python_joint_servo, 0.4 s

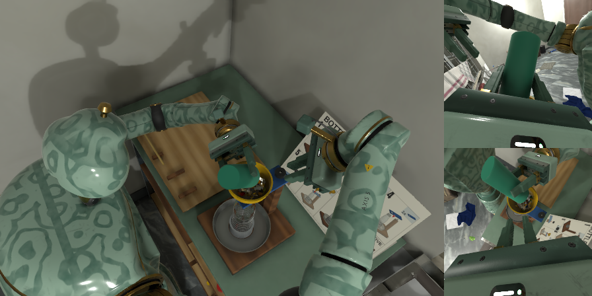R joints 147 35 -113 72 -70 126 -137, 465 -172 1271, -22 45 -87, 73 66 16, 20. L joints 73 18 -48 104 143 -62 119, 394 -92 1200, -37 -93 2, -77 30 -56, 56. Torso joints 280. Base. Camera 132 -391 1845, 34 49 -80, 84 -54 2
right.servo_j([2.568, 0.608, -1.976, 1.256, -1.225, 2.197, -2.389])
right.gripper.move(0.020)
left.servo_j([1.266, 0.309, -0.834, 1.816, 2.492, -1.075, 2.078])
left.gripper.move(0.056)
torso.move(0.280)
base.move(0.000, 0.000, 0.000)

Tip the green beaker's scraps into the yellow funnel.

left.servo_j([1.218, 0.297, -0.815, 1.790, 2.545, -1.042, 2.092])
left.gripper.move(0.048)
